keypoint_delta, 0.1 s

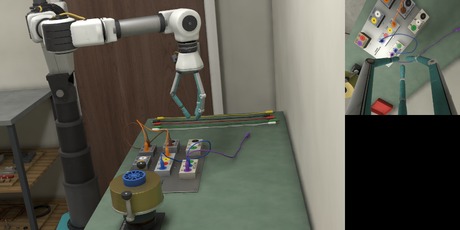R 17 471 1412, -1 100 0, 100 1 3, 22, tips 0 -17 199, 15 9 199, -15 9 199. Base. Camera 664, -3 31 95, 99 11 0

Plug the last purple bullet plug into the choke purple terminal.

R518509524508500487493500514t500499500i501500500m499500500 B500500500
